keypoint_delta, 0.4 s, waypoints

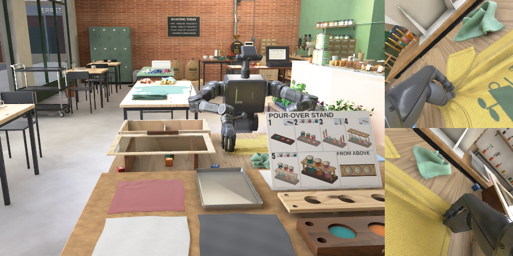R 210 575 1702, 1 100 -4, 6 -4 -100, 0, tips 15 37 125, 21 51 126, 5 50 126, -12 47 122, -28 49 109. L 564 575 1724, 0 100 -3, -6 3 100, 1, tips 15 -34 125, 21 -50 126, 8 -50 125, -13 -47 122, -27 -49 109. Base. Camera 1391, 0 26 97, 100 0 0

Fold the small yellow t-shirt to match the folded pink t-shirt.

R499479498500501499500501499t507543475i497474486m500486493r500501500l500500500 L500481499501499492501499501t506456475i497525487m497511493r500500500l500500500 B500500500
